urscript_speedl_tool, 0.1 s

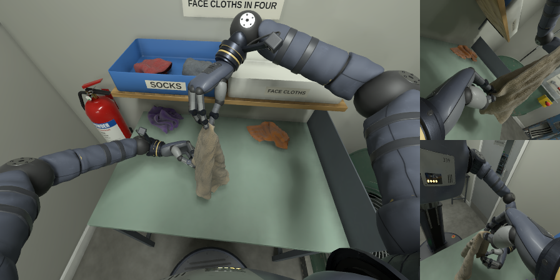R -5 297 292, -2 92 -40, -86 -23 -46, 0, tips 18 40 124, 22 55 126, 5 51 125, -12 47 122, -28 49 109. L -51 524 313, 68 12 -72, -73 -1 -69, 0, tips 13 -37 124, 22 -50 126, 7 -49 126, -13 -48 122, -27 -49 109. Base. Head -6 52. Camera 1488, 0 78 62, 100 0 0

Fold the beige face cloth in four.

speedl(in_tool([0.004, -0.051, 0.019, -0.28, -0.26, 0.24]), a=5) # right
rq_move(255) # right
set_thumb([0.000, 0.000, 0.000]) # right
set_index([0.000, 0.000, 0.000]) # right
set_middle([0.000, 0.000, 0.000]) # right
set_ring([0.000, 0.000, 0.000]) # right
set_little([0.000, 0.000, 0.000]) # right
speedl(in_tool([0.020, 0.024, -0.061, 0.68, -0.13, -0.06]), a=5) # left
rq_move(255) # left
set_thumb([0.000, 0.000, 0.000]) # left
set_index([0.000, 0.000, 0.000]) # left
set_middle([0.000, 0.000, 0.000]) # left
set_ring([0.000, 0.000, 0.000]) # left
set_little([0.000, 0.000, 0.000]) # left
set_base([0.000, 0.000, 0.00])
set_head([0.00, 0.00])
